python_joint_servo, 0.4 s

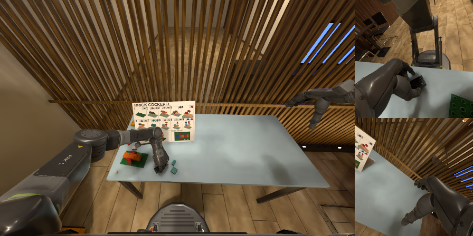R joints 31 102 -22 110 -88 60 -162, 395 -469 444, 0 0 -100, 100 0 0, 96, tips 15 -12 123, 21 106 124, 4 106 125, -13 107 122, -28 104 102. L joints 63 18 -106 58 114 -77 -108, 355 116 38, -12 17 -98, 82 57 0, 25, tips 15 -19 124, 16 -75 126, 7 -44 74, -10 -40 66, -22 -40 59. Torso joints 385. Base. Head 0 46. Camera 72 -2 759, 69 0 -72, 0 -100 0
right.servo_j([0.546, 1.772, -0.382, 1.926, -1.540, 1.052, -2.825])
right.gripper.move(0.096)
right.move_thumb(0.015, -0.012, 0.123)
right.move_index(0.021, 0.106, 0.124)
right.move_middle(0.004, 0.106, 0.125)
right.move_ring(-0.013, 0.107, 0.122)
right.move_little(-0.028, 0.104, 0.102)
left.servo_j([1.094, 0.308, -1.848, 1.018, 1.995, -1.338, -1.885])
left.gripper.move(0.025)
left.move_thumb(0.015, -0.019, 0.124)
left.move_index(0.016, -0.075, 0.126)
left.move_middle(0.007, -0.044, 0.074)
left.move_ring(-0.010, -0.040, 0.066)
left.move_little(-0.022, -0.040, 0.059)
torso.move(0.385)
base.move(0.000, 0.000, 0.000)
head.move(0.000, 0.801)

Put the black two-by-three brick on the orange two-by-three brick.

left.servo_j([1.060, 0.280, -1.842, 0.951, 1.985, -1.335, -1.921])
left.gripper.move(0.016)
left.move_thumb(0.015, -0.025, 0.124)
left.move_index(0.015, -0.068, 0.126)
left.move_middle(0.007, -0.043, 0.073)
left.move_little(-0.021, -0.039, 0.059)
head.move(-0.001, 0.800)
